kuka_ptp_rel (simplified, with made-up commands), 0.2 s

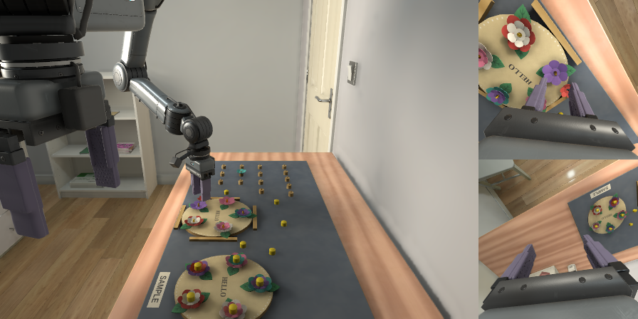R joints -24 102 9 126 -71 0 130, 326 -430 374, 0 0 -100, 0 100 0, 94. L joints -32 12 -24 109 9 -75 72, 195 160 62, 0 0 -100, -81 59 0, 44. Torso joints 747. Base. Camera 580 -662 530, -28 89 -37, 96 29 -1

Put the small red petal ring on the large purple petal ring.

R: PTP_REL {A1 0.06, A2 -0.05, A3 -0.05, A4 0.00, A5 -0.05, A6 -0.02, A7 -0.03}
L: PTP_REL {A1 -0.92, A2 -2.19, A3 2.15, A4 -0.14, A5 4.51, A6 0.52, A7 0.53}
